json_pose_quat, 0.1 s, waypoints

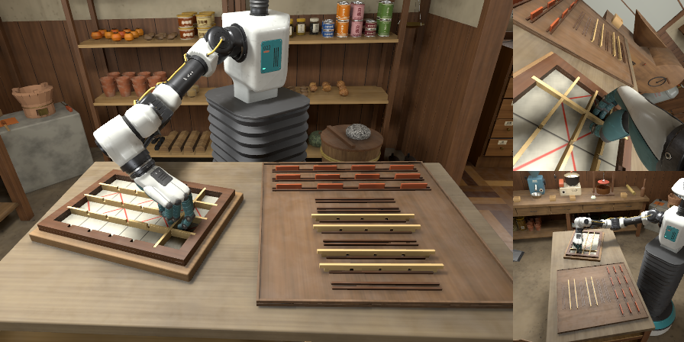R 484 -540 40, -2 -2 -100, 78 63 -3, 16, tips 15 31 125, 21 62 126, 4 62 125, -9 38 59, -21 38 55. Base. Camera 1129 -721 531, -74 45 -50, 54 84 -3
{"arm": {"position": [0.484, -0.540, 0.040], "rotation": [0.004, -0.432, -0.902, 0.013], "gripper": 0.016, "thumb": [0.015, 0.031, 0.125], "index": [0.021, 0.062, 0.126], "middle": [0.004, 0.062, 0.125], "ring": [-0.009, 0.038, 0.059], "little": [-0.021, 0.038, 0.055]}, "base": [0.000, 0.000, 0.000]}

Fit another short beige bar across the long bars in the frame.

{"arm": {"position": [0.485, -0.538, 0.057], "rotation": [0.007, -0.431, -0.902, 0.013], "gripper": 0.015, "thumb": [0.016, 0.031, 0.124], "index": [0.021, 0.064, 0.124], "middle": [0.004, 0.063, 0.124], "ring": [-0.010, 0.038, 0.059], "little": [-0.020, 0.038, 0.055]}, "base": [0.000, -0.001, 0.001]}
